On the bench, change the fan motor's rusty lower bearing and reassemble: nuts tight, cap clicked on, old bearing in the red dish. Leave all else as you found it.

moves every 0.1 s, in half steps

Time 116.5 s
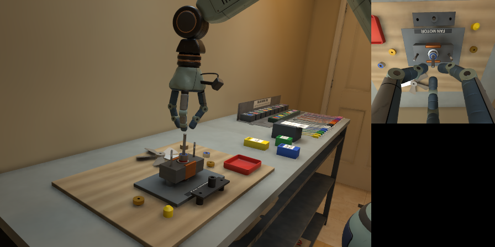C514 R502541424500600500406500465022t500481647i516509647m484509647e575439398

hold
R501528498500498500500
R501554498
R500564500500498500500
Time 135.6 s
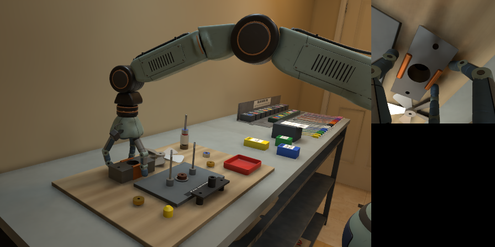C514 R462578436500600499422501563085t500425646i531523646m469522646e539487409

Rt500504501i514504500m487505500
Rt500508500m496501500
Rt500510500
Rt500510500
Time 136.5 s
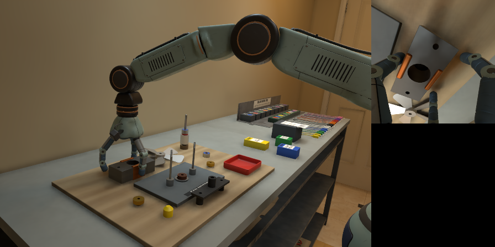C514 R462578436500600499422501563108t500438646i553531647m447531646e539487409

R497498501
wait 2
R500500500
hold
R500496500
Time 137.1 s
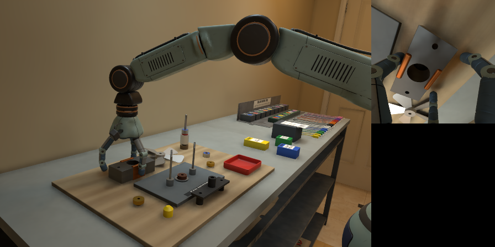C514 R461578436500600499422501563108t500437646i553531647m447531646e539487409

R500472500t500501500
R500448500
R500438500
R500446500t500502501
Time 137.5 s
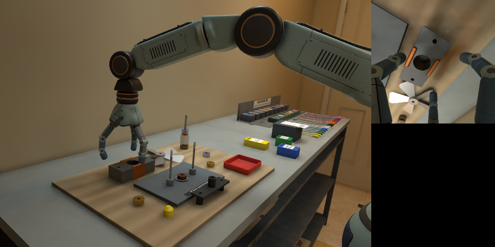C514 R461567436500600499422500563108t500438646i553531647m447531646e540483409

R500466500t500500501
hold
Rt500499500
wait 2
Rt500497500i503502500m497501500
Rt500491501i508505501m491504501
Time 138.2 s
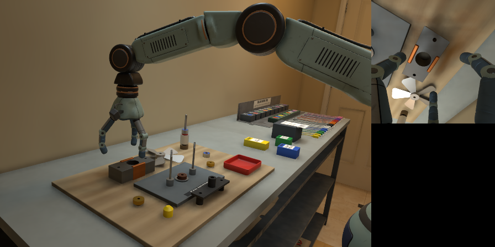C514 R461565436500600499422501563108t500438647i553531647m447531646e541482408

Rt500485501i514508501m486508501
Rt500485500i514508500m485508500
Rt500489499i510505499
hold
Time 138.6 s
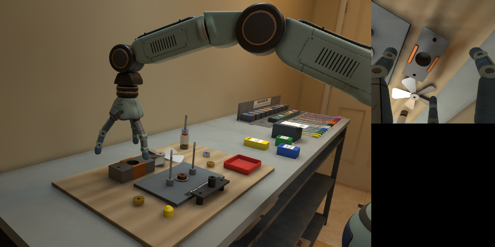C514 R461565436500600499422501563142t500421648i568540647m431540647e541482408

Rt500498499
hold
R500496500500498500500t500506500i495497500m505497500
R500472500500492500500t500512500i490494500m511494500
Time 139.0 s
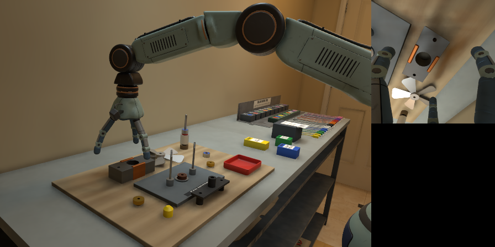C514 R461565436500600499422501562142t500418647i571540647m429541647e541482408

R501446498500486500500t500512500i490495500
R504428497500482500500t500509499i491495499m509495499
R508422497501478498500t500506500i491495500m509495500
R511420496501478498500t500505500i490495500m510495500
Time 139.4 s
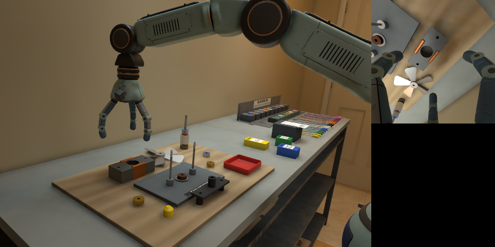C514 R462552436500600499415500553119t500432647i559534647m441534647e543476407

R513420496500478500500t500505500i490494500m510494500
R521420495498478499500t500506500i490494500m510494500
R526424493498478499500t500507500i490494500m510494500
R532426489500478500500t500508500i490494500m510494500
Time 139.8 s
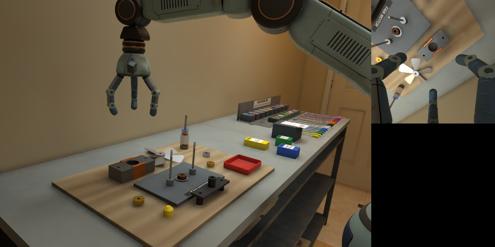C514 R466533435500600499407501536094t500440647i546526647m455526647e548468406

R540432487500478500500t500509500i490494496m510494496
R551442483501478498500t500509500i490494492m510494492
R561454481501478498500t500509500i489494488m511494488
R569480479500478500500t500510497i490494489m510494489
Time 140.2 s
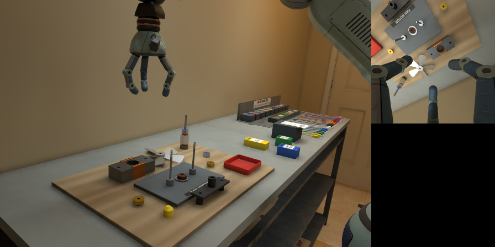C514 R477520432500600500402500520066t500451647i532518639m468518640e559454402

R573504476498478499500t500512492i490495493m510495493
R567528478498478499500t500512489i497498497m503498497
R559548481501478498500t500512489i496498499m504498499
R548562484501478498500t500510493i497498500m503498500
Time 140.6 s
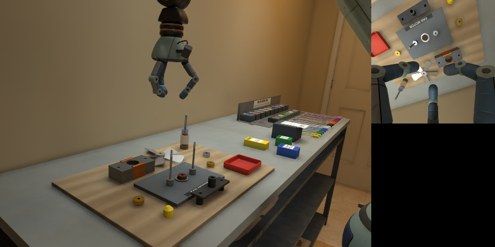C514 R492526427500600500400500503045t500466636i525514633m475514633e571442399

R539568486498478499500t500508496
R532574489498478499500t500503501i499499499m501499499
R526576493500478500500t500497502i496498498m504498498
R519578494500478500500t500498500i499500500m501500500
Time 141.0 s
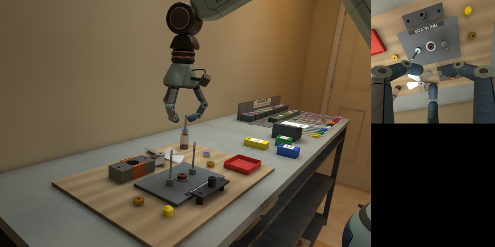C514 R499539425500600500401500489036t500473634i522512632m478512632e573441398

R514578494500478500500t500504498i500500501m500500501
R511580496500478500500t500505498
R508580497500478500500
R505574498500480500500
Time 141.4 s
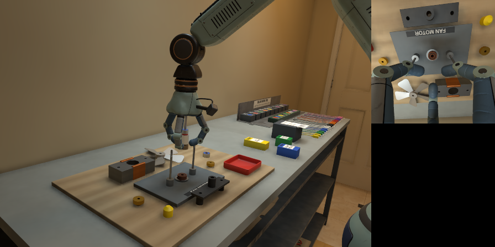C514 R502557424500600500404500472034t500475633i521512633m479512633e568445400

R503560499500484500500
R500534500
hold
hold
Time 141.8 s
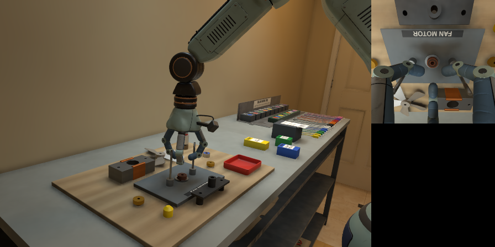C514 R502567424501600500407501464033t500475632i521512633m479512633e564448402

hold
R502520501
R504538500499500502500
R504544500
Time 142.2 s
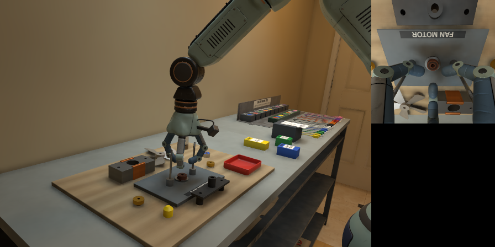C514 R502571424500600500407500464033t500475632i521512633m479512633e563450403

R502538501
R500528500
R500522500
R500512500
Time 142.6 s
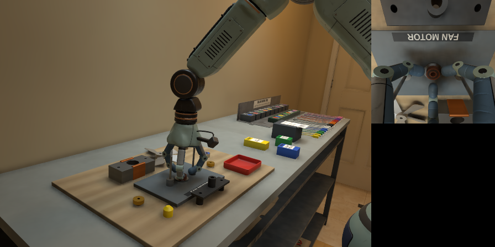C514 R503578424500600500407500464033t500475632i521512633m479512633e560453404

hold
hold
Rt500504500i495497500m505497500
hold
Rt500504500
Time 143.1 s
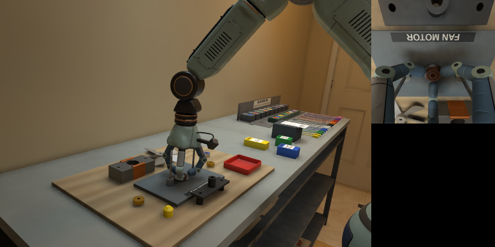C514 R503578424500600500407500464027t500478632i518510633m482511633e560453404

Rt500504500i495497500m505497500
Ri495497500m505497500
Rt500503500i498499500m501500500
Rt500504500i500500499
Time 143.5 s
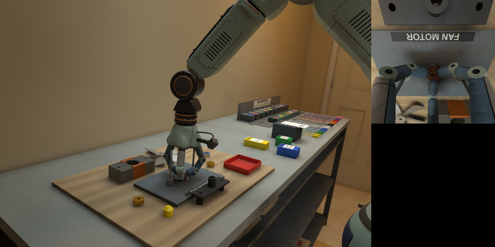C514 R503578424500600500407500464020t500481633i515508634m484509634e560453404

Rt500501499i497498498m504498498
Rt500502497i494497496m507496496
hold
R500500500
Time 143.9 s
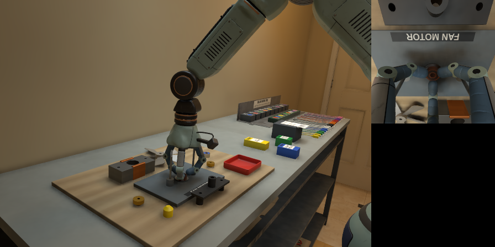C514 R503578424500600500407500464020t500481632i515508633m484509633e560453404

R500494500t500503498i493497496m507496496
R500488500t500504498i492497496m508496495
R501484498
R502488501i493497496m507497496
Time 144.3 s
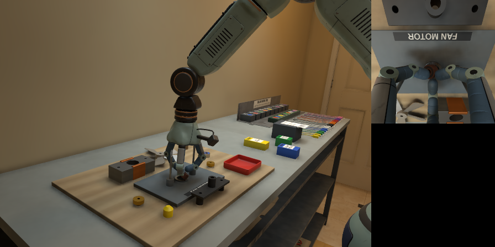C514 R503576424500600500407500464009t500485630i509506630m490505629e561452403

hold
R500500500t500503499i497498498m503498499
Rm503499500
Rt500502503i500500504m500500504
